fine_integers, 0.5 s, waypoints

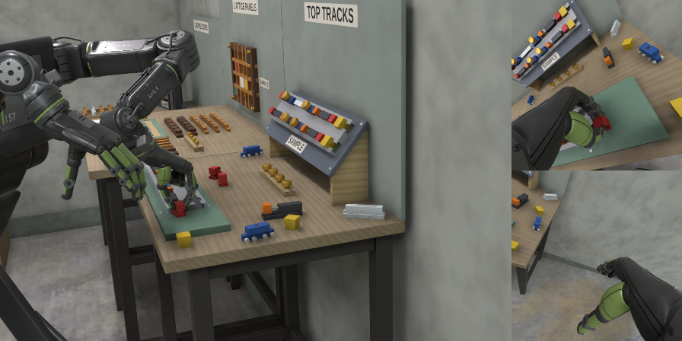R 501 -320 205, 0 1 -100, 96 29 0, 96, tips 15 -12 123, 21 106 124, 4 106 125, -13 107 122, -28 104 102. L 427 68 47, 2 2 -100, -69 -72 -2, 14, tips 14 -30 124, 23 -60 126, 6 -60 126, -10 -43 56, -22 -42 51. Base. Camera 1094 -1170 516, -35 89 -28, 94 35 -6
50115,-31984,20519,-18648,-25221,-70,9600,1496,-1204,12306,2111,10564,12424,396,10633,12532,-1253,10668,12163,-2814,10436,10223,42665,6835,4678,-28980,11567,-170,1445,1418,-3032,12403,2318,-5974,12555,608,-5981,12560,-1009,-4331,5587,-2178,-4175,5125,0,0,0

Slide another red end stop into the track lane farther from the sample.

50154,-31990,20492,-18723,-25180,-39,9600,1492,-1200,12307,2112,10562,12425,393,10631,12533,-1256,10666,12164,-2816,10434,10224,42152,7072,4678,-28060,13544,-255,17,1576,-5146,11701,2149,-4848,12164,521,-4933,12134,-1022,-4361,5562,-2107,-4086,5204,7,5,-1
